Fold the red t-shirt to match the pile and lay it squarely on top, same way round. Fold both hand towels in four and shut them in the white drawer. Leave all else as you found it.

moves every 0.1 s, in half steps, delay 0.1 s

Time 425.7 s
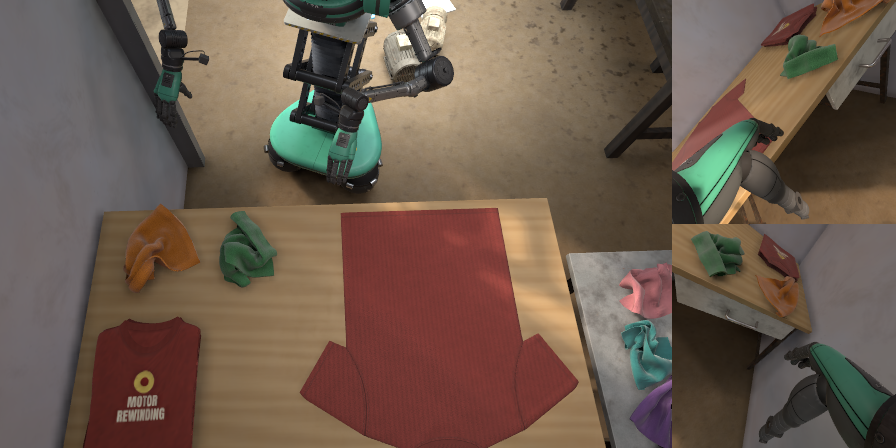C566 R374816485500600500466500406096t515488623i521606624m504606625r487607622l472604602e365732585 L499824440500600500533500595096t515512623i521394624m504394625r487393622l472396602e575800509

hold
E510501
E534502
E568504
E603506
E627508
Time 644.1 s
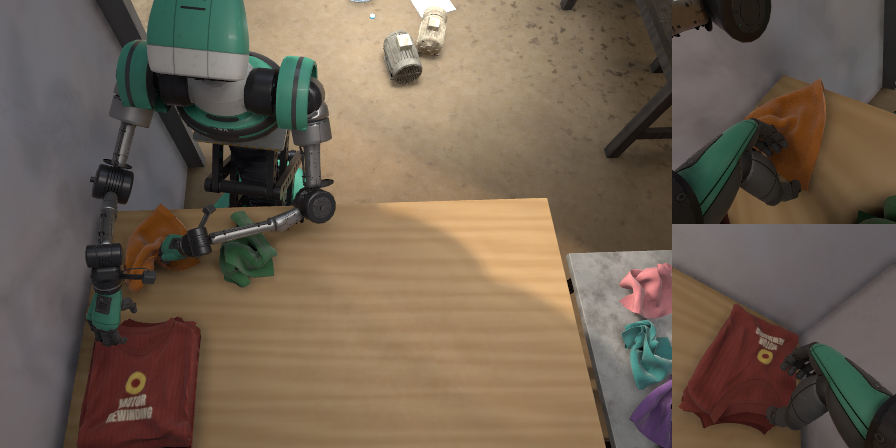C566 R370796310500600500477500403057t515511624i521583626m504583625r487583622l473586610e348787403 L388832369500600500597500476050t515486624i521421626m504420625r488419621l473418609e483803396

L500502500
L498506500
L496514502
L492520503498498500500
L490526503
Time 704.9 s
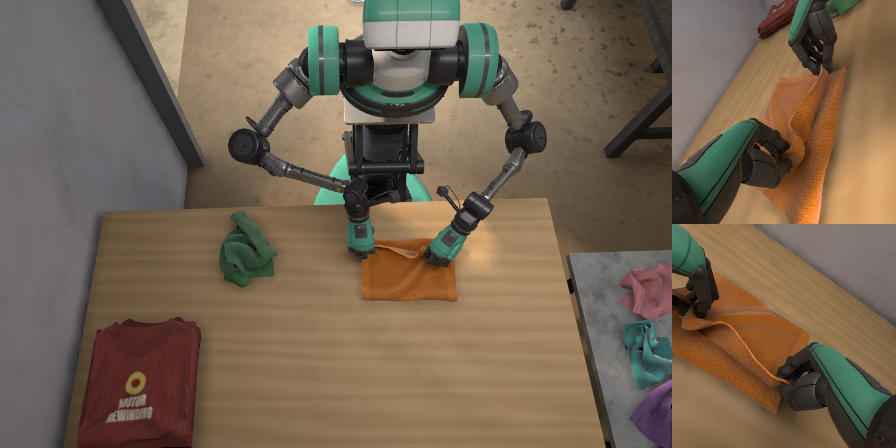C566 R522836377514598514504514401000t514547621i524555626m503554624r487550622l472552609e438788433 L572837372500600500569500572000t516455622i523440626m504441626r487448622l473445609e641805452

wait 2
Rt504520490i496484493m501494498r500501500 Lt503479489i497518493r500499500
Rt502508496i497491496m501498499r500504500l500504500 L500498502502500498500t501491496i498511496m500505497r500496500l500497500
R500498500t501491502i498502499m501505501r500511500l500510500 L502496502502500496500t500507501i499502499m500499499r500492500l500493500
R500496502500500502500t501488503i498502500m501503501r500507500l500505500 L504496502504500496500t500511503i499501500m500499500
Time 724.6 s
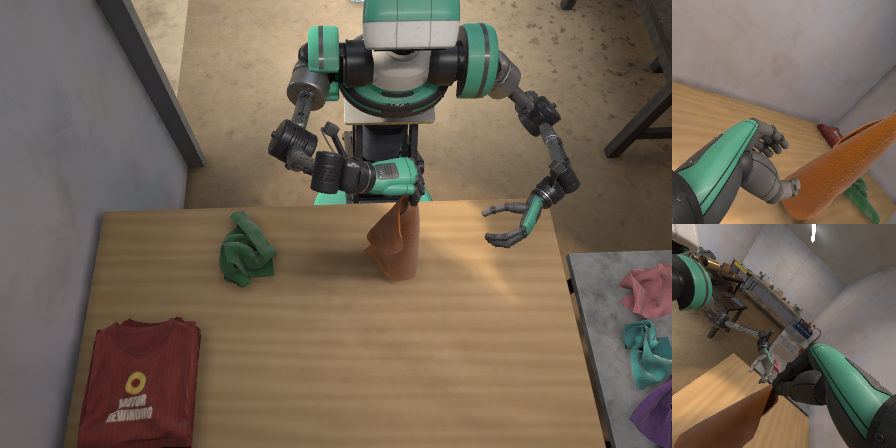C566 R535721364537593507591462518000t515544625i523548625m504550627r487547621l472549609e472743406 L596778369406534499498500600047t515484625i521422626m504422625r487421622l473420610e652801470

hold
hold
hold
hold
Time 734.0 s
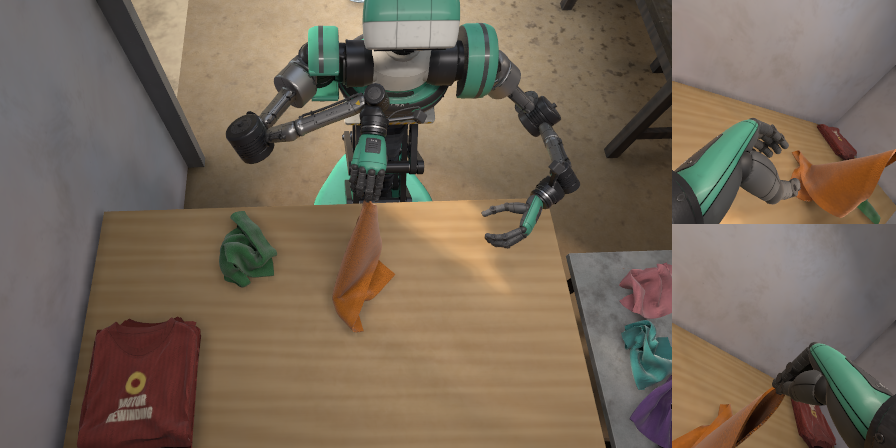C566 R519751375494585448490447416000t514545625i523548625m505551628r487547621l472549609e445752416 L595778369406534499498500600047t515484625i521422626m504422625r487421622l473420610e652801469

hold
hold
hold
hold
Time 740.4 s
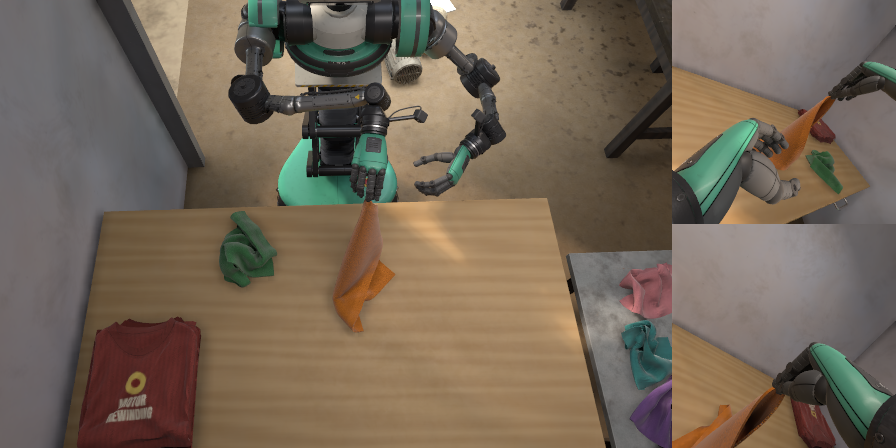C566 R520751375494585448490447415000t514545625i523548625m505551628r487547621l472549609e445747442 L554779405406534499499500600047t515484625i521422626m504422625r487421622l473420610e611800506

hold
hold
hold
hold
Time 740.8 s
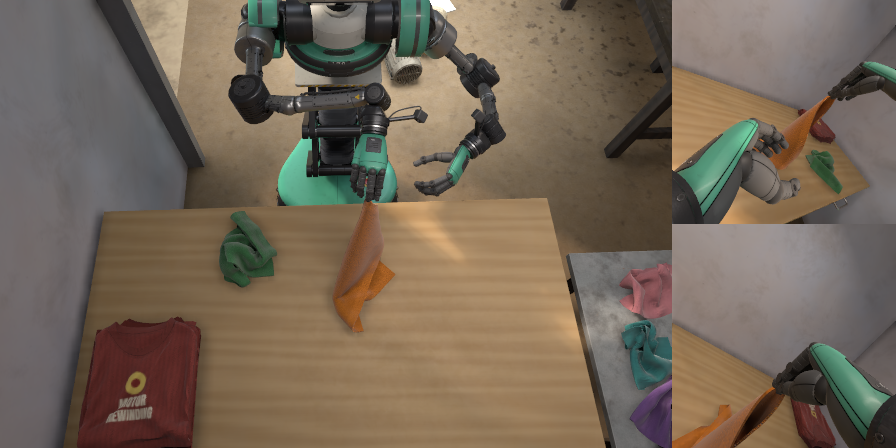C566 R520751375494585448490447416000t514545625i523548625m505551628r487547621l472549609e445747442 L554778405406534499499500600047t515484625i521422626m504422625r487421622l473420610e611800506

hold
hold
hold
hold
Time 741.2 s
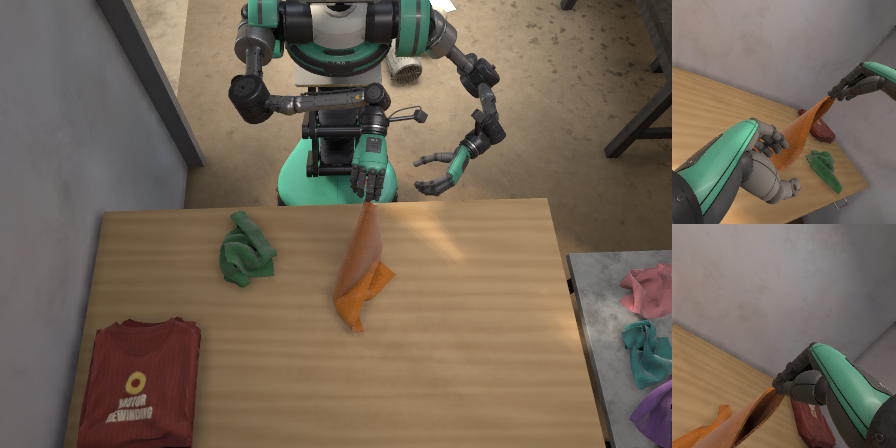C566 R519751375494585448490447416000t514545625i523548625m505551628r487547621l472549609e445747442 L554778405406534499499500600047t515484625i521422626m504422625r487421622l473420610e611800506

hold
L498504502500492500500t500501500i500499500m500499500l500499500
L496510502500484502500t500503500i500498500m500497500r500498500l500497500
L492516504498474504500t500504500i500496500m500496500r500497500l500496500
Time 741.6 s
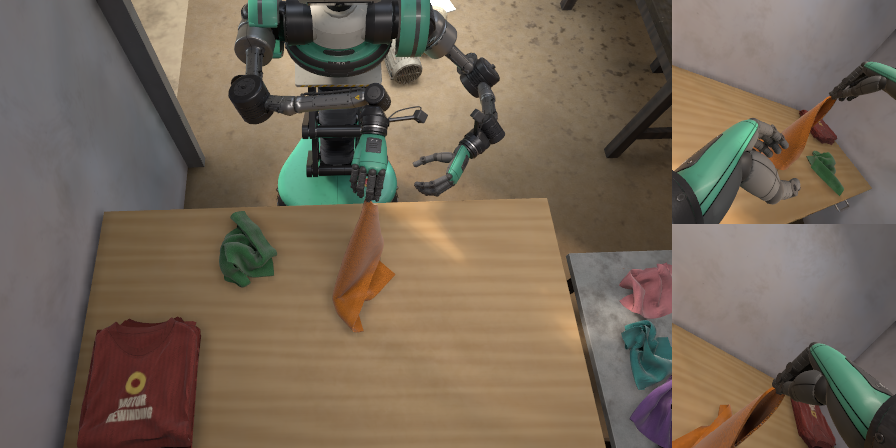C566 R519751375494585448490447416000t514545625i523548625m505551628r487547621l472549609e445747442 L554779405406534495494500600049t515485625i521421626m504421625r487421622l473418610e611801508

L488522504498468504500t500502500i500498500m500498500r500498500l500498500
L484524506498464504500t500504500i500496500m500496500r500496500l500496500
L482524506498462504500t500502500i500498500m500498500r500498500l500498500
L482524504498462504500t500505500i500495500m500495500r500495500l500496499
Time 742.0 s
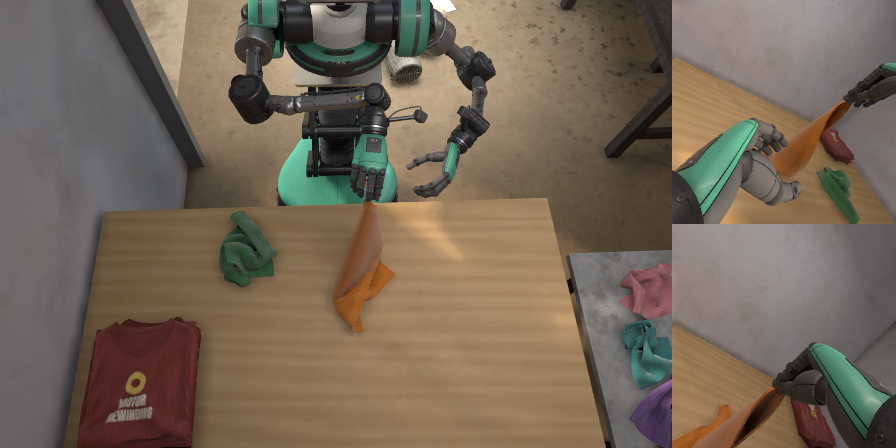C566 R519751375494585448490447416000t514545625i523548625m505551628r487547621l472549609e445747442 L551784405409532472471501596057t515489625i521417626m504417625r487417622l472414610e609804517

L480524504498464504500t500502500i500498500m500498500r500498500l500499500
L480524502498464504500t500506500i500495500m500495500r500494500l501498500
L480524502498462504500t500503500i500497500m500497500r500497500l500498500
L480524502498460504500t500506500i500494500m500494500r500495500l500495498
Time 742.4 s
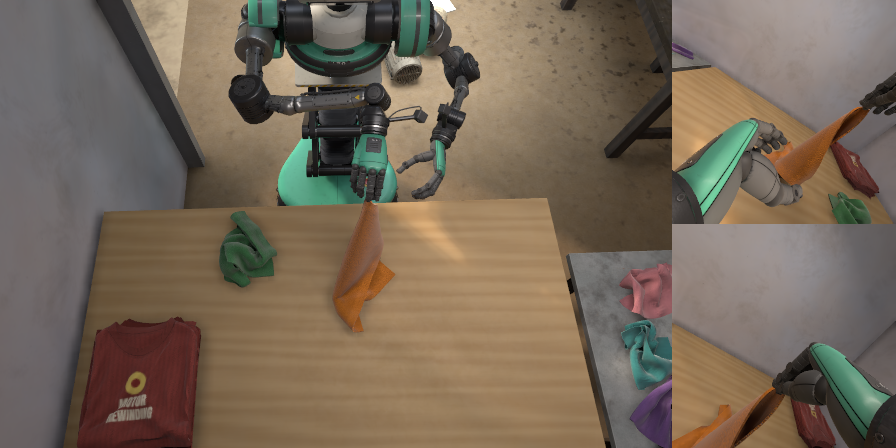C566 R519751375494585448490447416000t514545625i523548625m505551628r487547621l472549609e445747442 L547789405418529450448501586067t515494625i521412626m504412625r487411622l473411609e596815523

L478524502498462504500t500503500i500497500m500497500l500497499
L476526499500462504500t500505500i500495500m500495500r500495500l500495498
L476526499500462502500e382536521
L474526499498460502500t500505500i500495500m500495500r500495500l499495498e392522522
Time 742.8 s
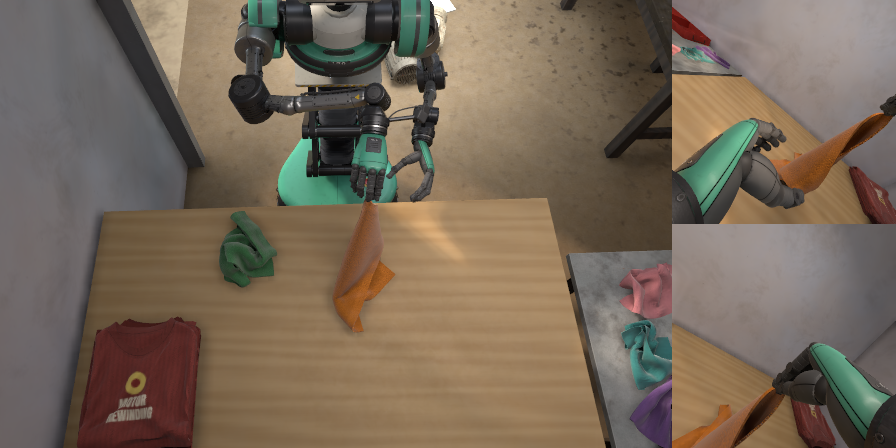C566 R519751375494585448490447416000t514545625i523548625m505551628r487547621l472549609e445747442 L543794405433526430428499569078t515499625i521407626m504407625r487406622l473407608e572825527

L472526499498462502500e398512522
L470528497498462502500t500505500i500496500m500496500r500496500l500495498e394504520
L470524495498464500500e406498514
L478516498498476498500l500498499e470500499
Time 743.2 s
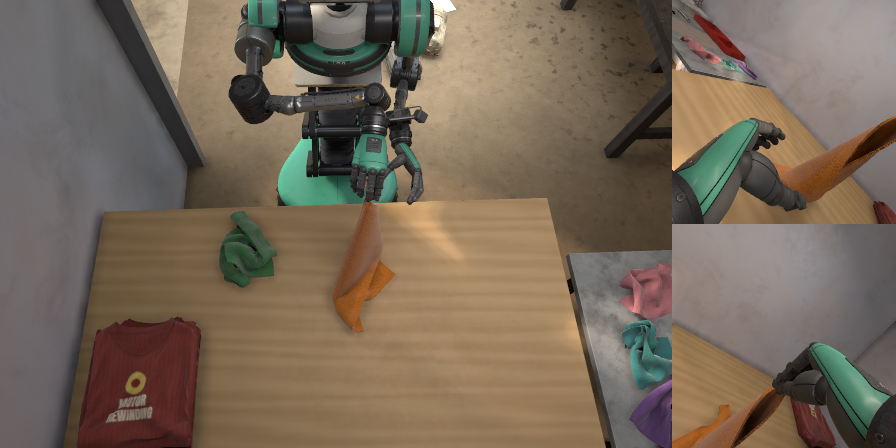C566 R519751375494585448490447416000t514545625i523548625m505551628r487547621l472549609e445746442 L537799404452524415413499549088t514505625i521401626m504402625r487401622l472402606e552826531

L490506500e538504485
L500500500e581504474
Le589498468
Le591494464
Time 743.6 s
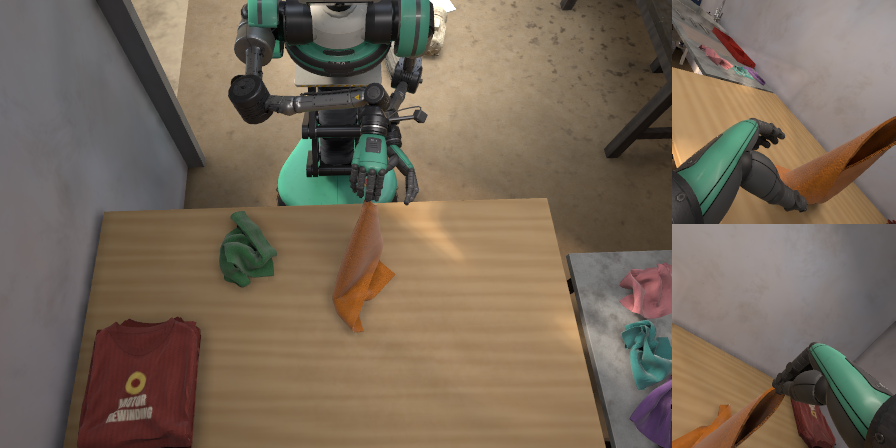C566 R520751375494585448490447416000t514545625i523548625m505551628r487547621l472549609e445747442 L536800404456524413411500545089t514506625i521401626m504402625r487401622l472402606e563827527

L498500500e589488462
Lt501501500i500499500m500498500r501498500l500498499e583482460
L492508498500492500500t501502500i500498500m500497500r501497500l500497499e537492465
L478518496500478502500t500501500m500498500e469510475
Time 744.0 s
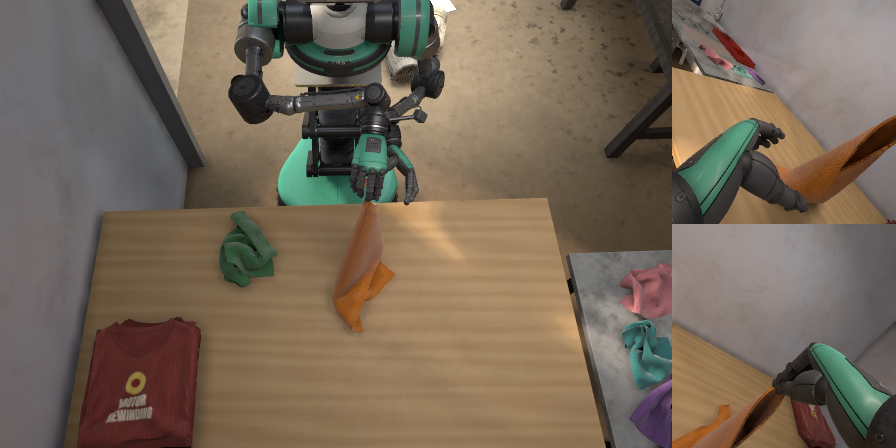C566 R519751375494585448490447416000t514545625i523548625m505551628r487547621l472549609e445747442 L536800403458524412410501543092t515507625i521400626m504400625r488399622l472400605e577824520

L462526493498466502500t500503500i500497500m500497500r500497500l500497498e425520472
L454526493498462502500t500501500i500499500m500498500r500498500l500498499e423514460
L452528491498462500500t500504499i500497499m500496500r500496500l500497499e433508449
L454526491498462502500t500501500i500499500m500499500r500500499l499500500e437502441
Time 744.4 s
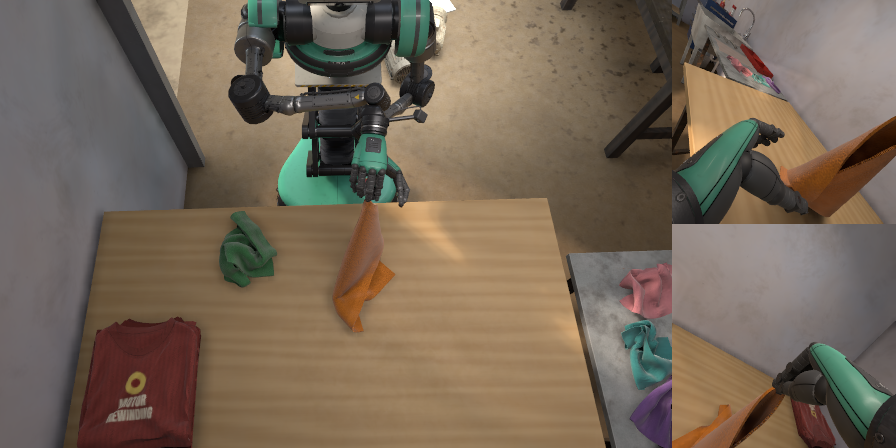C566 R519751375494585448490447416000t514545625i523548625m505551628r487547621l472549609e445747442 L528805402480522405402500520096t515509624i521397625m504397626r488396622l472397603e563827513

L458524491498468502500t500503499i500497499m500497500r500497500l500499499e441498449
L466518493498474502500r500498500e447496465
L478510496500484500500
L490504498
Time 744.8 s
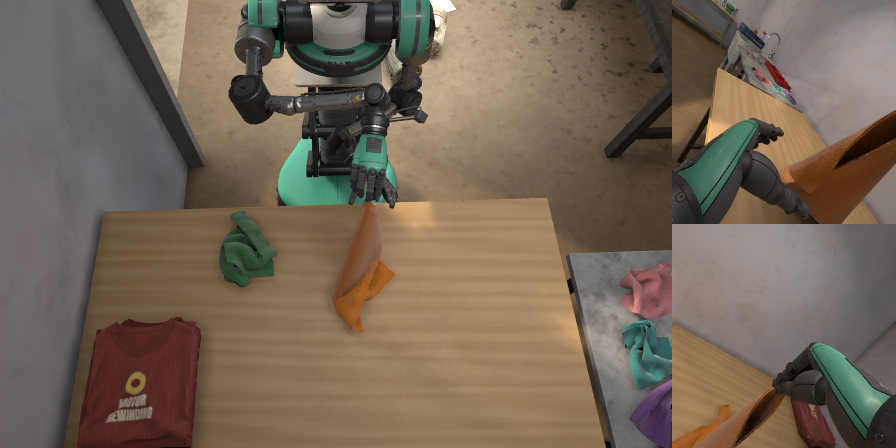C566 R519751375494585448490447416000t514545625i523548625m505551628r487547621l472549609e445747442 L522809400498520402400500502096t515512623i521394624m504394626r488393622l473399604e553827505

Ll499496498
hold
hold
hold
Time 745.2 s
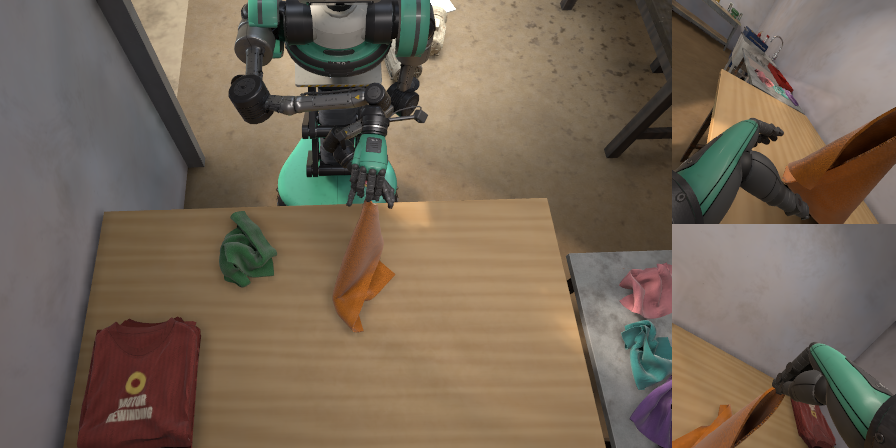C566 R520751375494585448490447416000t514545625i523548625m505551628r487547621l472549609e445747442 L522809400499521402400500501096t515512623i521394624m504394626r488393622l472396602e552827505

hold
hold
hold
L500502492
L500504480t500499500i500501500m500501499r500501500l500501500
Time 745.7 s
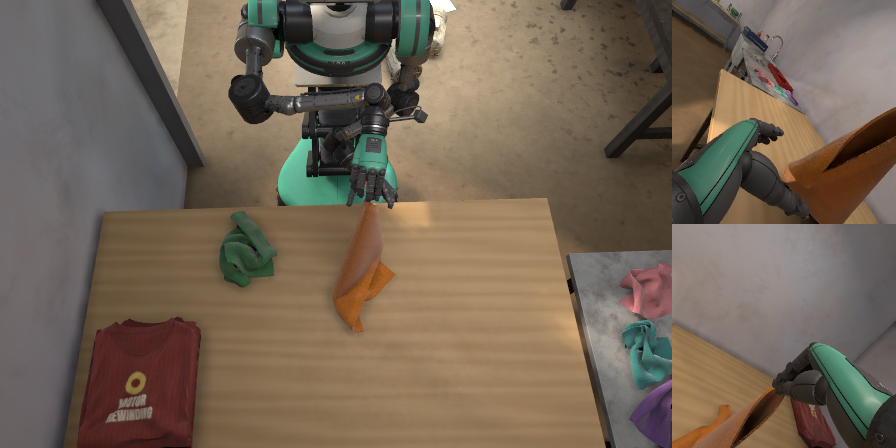C566 R519751375494585448490447416000t514545625i523548625m505551628r487547621l472549609e445747442 L522809400499521402400500501096t515512623i521394624m504394626r488393622l472395602e552827504

L501506464
L501508452t500498501i500502501m500502500r500503500l500502501
L503510448t500498501l500501501
L503510448t500494501i500506501m500504500
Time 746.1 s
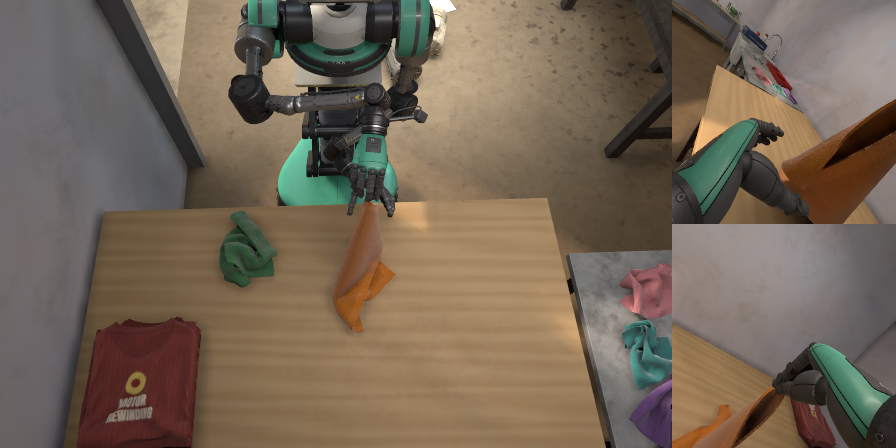C566 R519751375494585448490447416000t514545625i523548625m505551628r487547621l472549609e445747442 L522811391499521402400500501096t515511623i521396625m504396625r488396622l472397603e550825499

L503510454m500505500r500504500l500502501
L503510458t500494500i500505500m500505500l500504502
L503506472t500498500i500499500m500501500r500505500l500502501
L500504484t500490502i500504501m500503501r500504500l500503502
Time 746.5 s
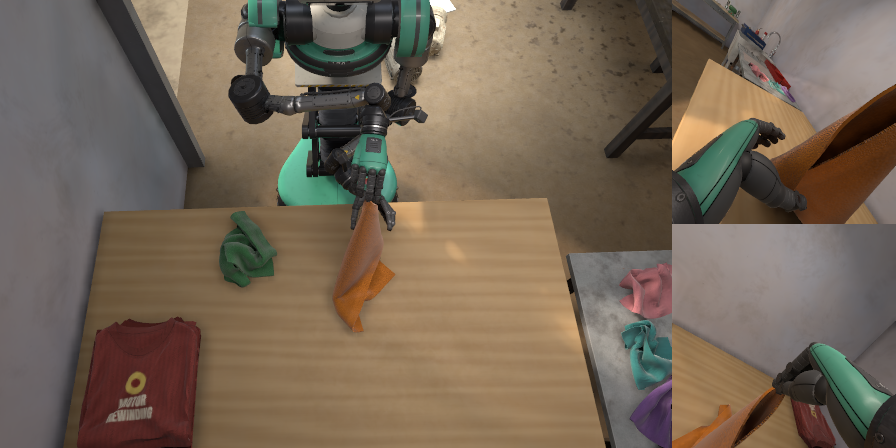C566 R519751375494585448490447416000t514545625i523548625m505551628r487547621l472549609e445747442 L523813383499521402400500501087t515503624i521402626m504401625r488401622l472400605e548824494

Lt500499500i500502500m500503500r500501500l500497499
Lt500494500i500502500m500502500r500501500l500501501
Lt500488500i500505501m500503500l500503501
L500500500t500503500i500500499m500501500
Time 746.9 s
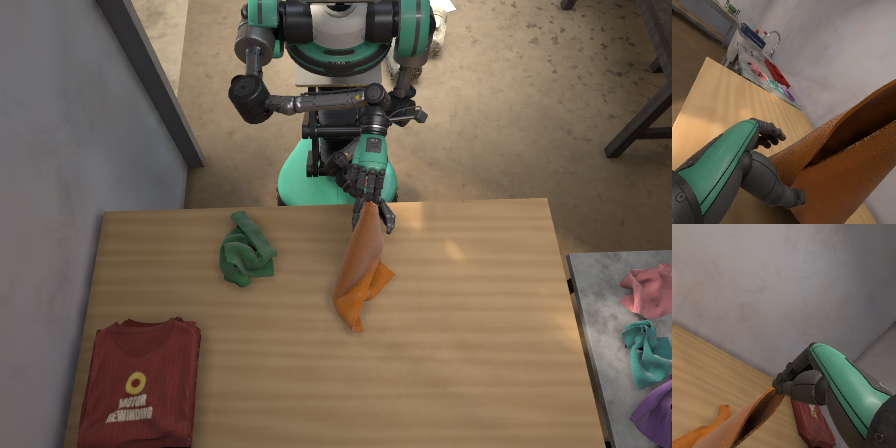C566 R519751375494585448490447416000t514545625i523548625m505551628r487547621l472549609e445747442 L523813382499521402400500501075t515495625i521406626m504404625r488403622l472402606e548823493

hold
Lt500509499i500497499m500499500
hold
Li500502500m500501500l501502501
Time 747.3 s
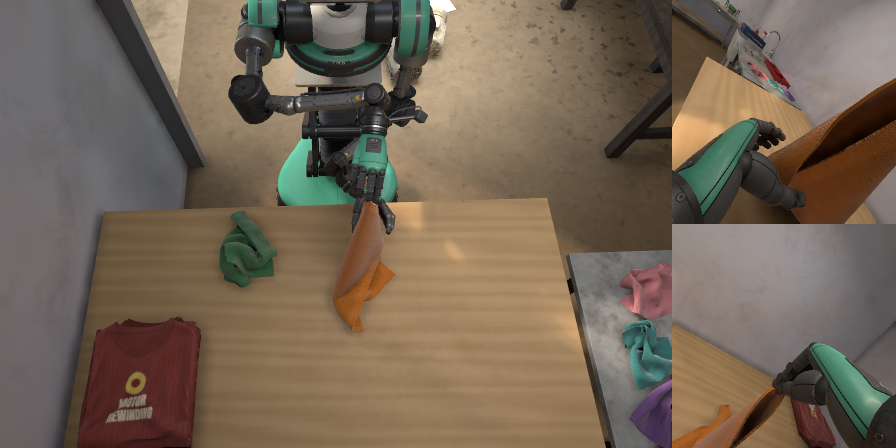C566 R519751375494585448490447416000t514545625i523548625m505551628r487547621l472549609e445747442 L523813382499521402400500501083t515502625i521404625m504404625r488403622l472403606e548823493

Li500501500m500501500r500504500
Lt500495501i500503501m500502500
Lt500497500i500502500m500503500r500501500l500501501
Lt500498500i500502500m500501500r500501500
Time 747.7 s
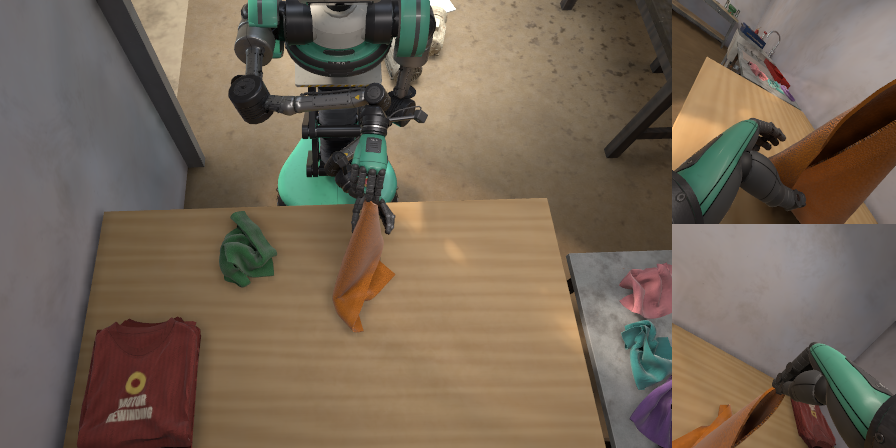C566 R519751375494585448490447416000t514545625i523548625m505551628r487547621l472549609e445747442 L523813382499521402400500501077t515499625i521408626m504407625r488406622l472405607e548823493

Lt500495500i500503500m500501500r500505500l500504502
Lt500499500i500501500r500503500l500502501
Lt500496500i500503500m500502500r500505500l500504501
Lt500500499i500502500m500503500r500501500l500501500
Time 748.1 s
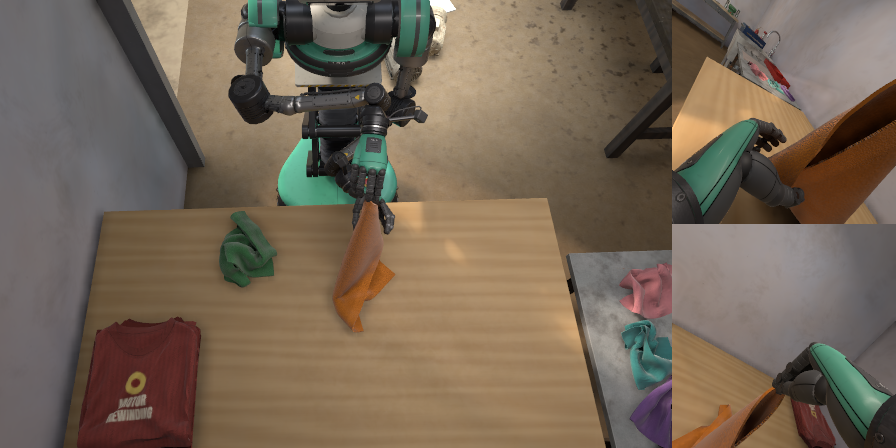C566 R519751375494585448490447416000t514545625i523548625m505551628r487547621l472549609e445747442 L523813382499521402400500501073t515496625i521410626m504408625r488410622l473409609e548823493

Lt500499500i500501500m500501500
Lt500494500i500504500m500503500r499502500l500499500
Lt500496500m500505500l500503501
Ll500503501
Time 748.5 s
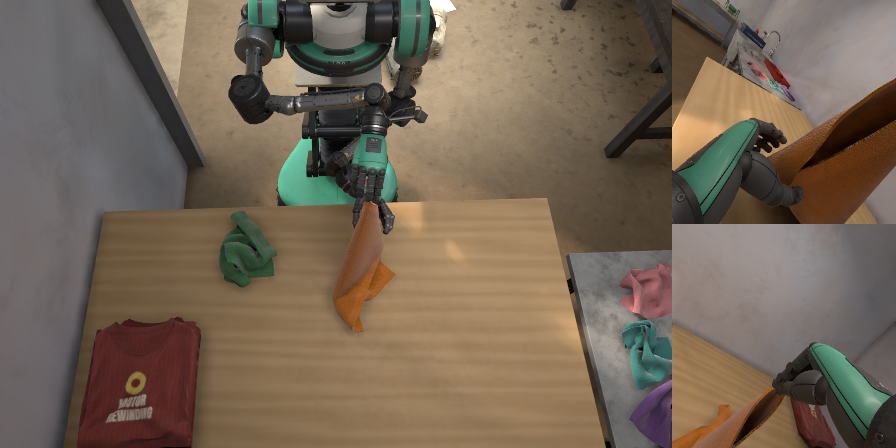C566 R519751375494585448490447416000t514545625i523548625m505551628r487547621l472549609e445747442 L523813382499521402400500501064t515492625i521414626m504412625r487413622l472410609e548823493

Lt500497500i500502500m500501500r500505500l500506500
Lt499500500i500500499m500501500r501500500l500501500
Li500500499r500504500l500503500
Lt500495500i500502500m500502500r500502500l500501500
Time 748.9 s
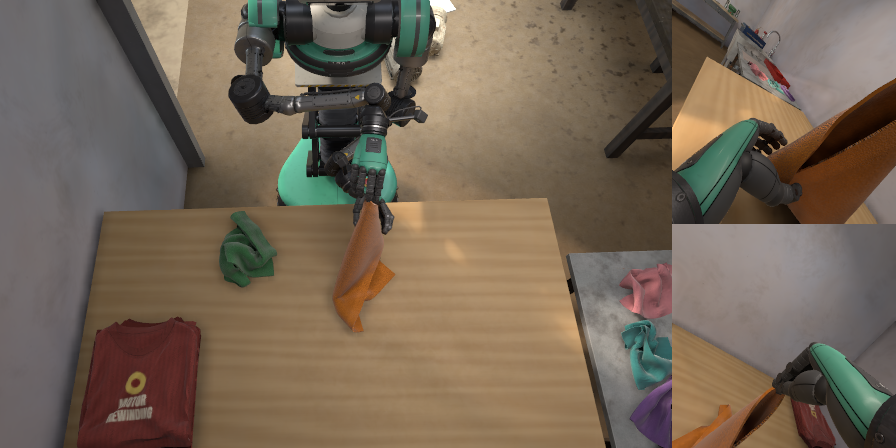C566 R519751375494585448490447416000t514545625i523548625m505551628r487547621l472549609e445747442 L523813382499521402400500501061t515491624i521415625m504414625r487417622l472415609e548823493

Lt500498500m500503500
Lt500498500i500503501m500501500r500504500l500503500
Lt500494500i500505500m500503500r500505500l500505500
Lt501489499i500507499m500503499
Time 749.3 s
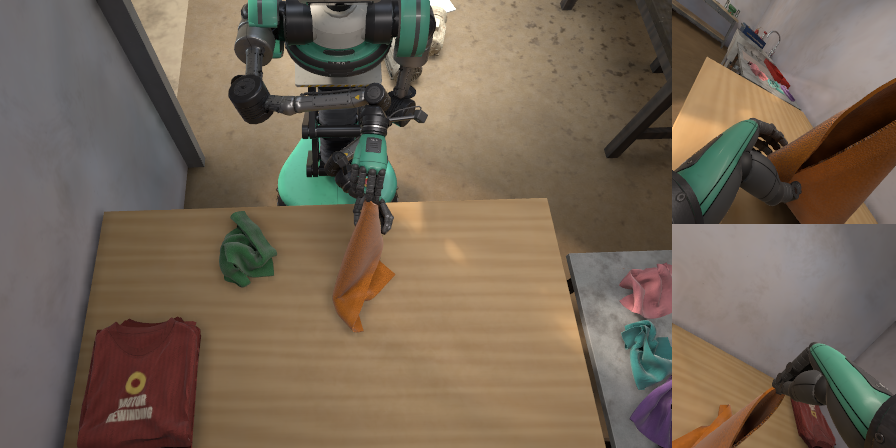C566 R519751375494585448490447416000t514545625i523548625m505551628r487547621l472549609e445747442 L523813382499521402400500501054t515487625i521419626m504416625r487421622l472419609e548823493

Lt501489498i500507499m500504499r500503500l500503500
Lt501491499i500506500m500505500r500505500l500504500
Lt500493499i500505500m500505500r500505500l500505500
Lt500495500i500505500m500505500r500505500l500505500
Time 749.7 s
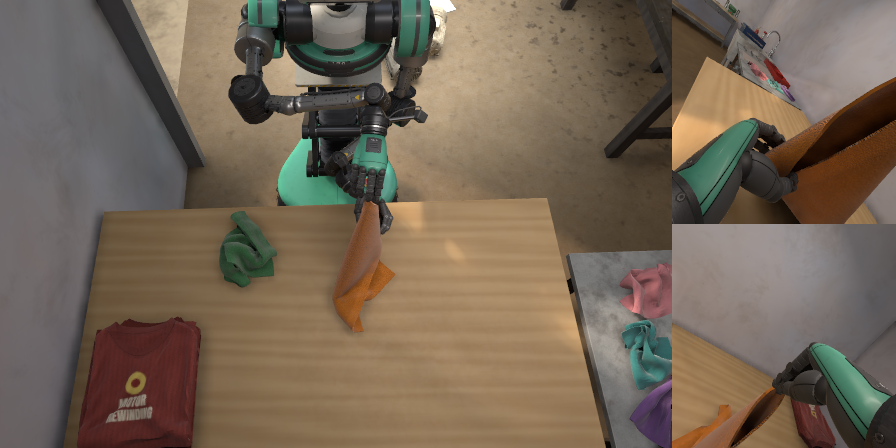C566 R519751375494585448490447416000t514545625i523548625m505551628r487547621l472549609e445747442 L523813382499521402400500501034t516474623i521428625m504422625r487426622l472424609e548823493

Lt500495500i500505500m500505500r500505500l500505500
Lt500495500i500505500m500505500r500505500l500504500
Lt500495499i500505499m500505499r500505500l500504500
Lt500495499i500505499m500505500r500504500l500505500
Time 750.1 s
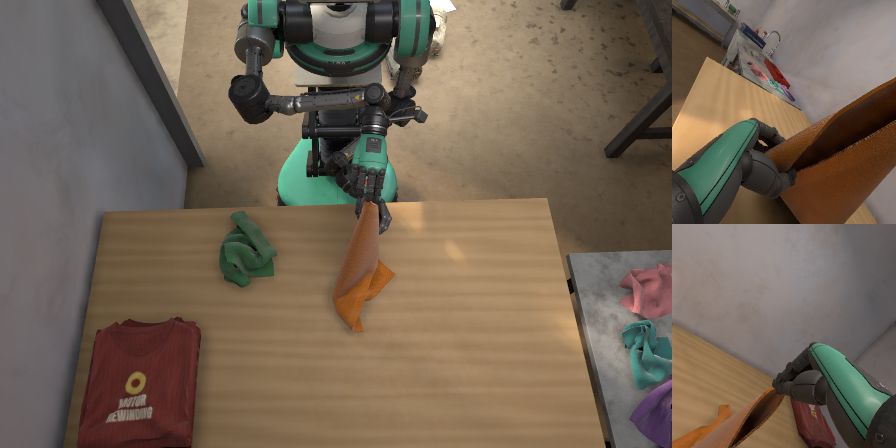C566 R519751375494585448490447416000t514545625i523548625m505551628r487547621l472549609e445747442 L523813382499521402400500501022t516468623i521434624m504429625r487432622l472430609e548823493

Lt500496499m500504500r500504500
Li500503500m500503500l500503500
Lt500497500m500503500r500503500l500503500
Li500502500
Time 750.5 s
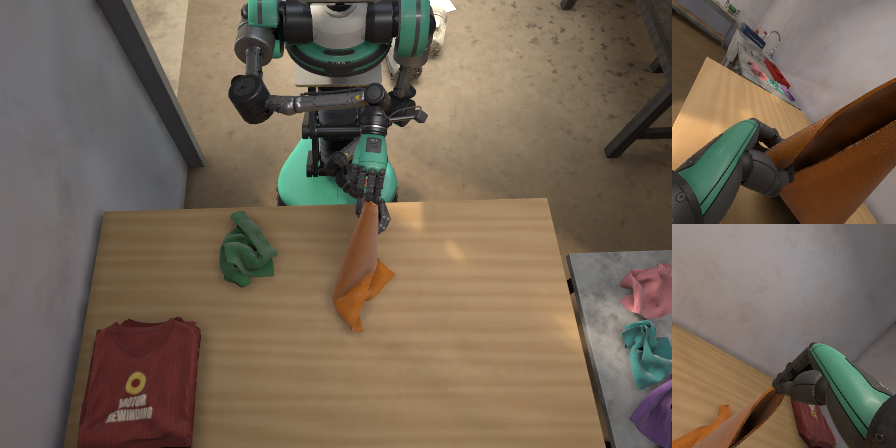C566 R519751375494585448490447416000t514545625i523548625m505551628r487547621l472549609e445747442 L523813382499521402400500501013t516464622i521438624m504433624r487437622l472434609e548823493

Lt500497500i500502500m500502500r500502500l500503500
Li500503500m500503500r500503500l500503500
Lt500497500i500503500
Li500503500m500503500r500503500l500502500
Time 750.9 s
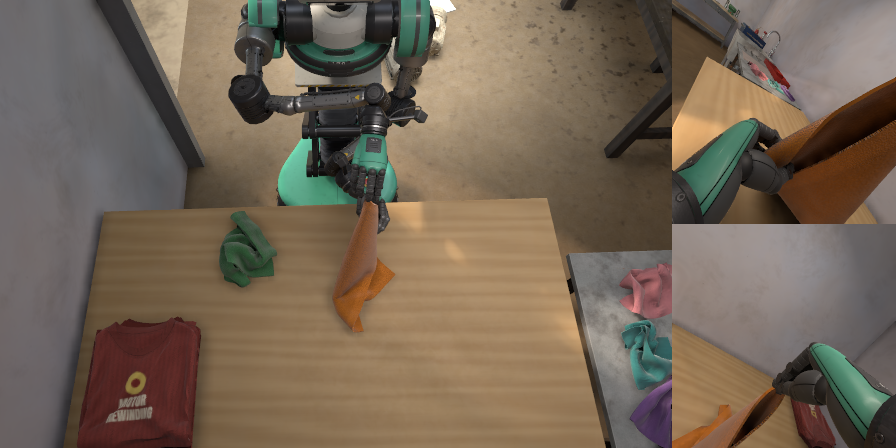C566 R519751375494585448490447416000t514545625i523548625m505551628r487547621l472549609e445747442 L523813382499521402400500501006t516460622i521442624m504437625r487440622l472438609e548823493

Lt500497499i500503499r500503500l500503500
Lt500497499m500503500r500503500
Li500503500l501502500
hold
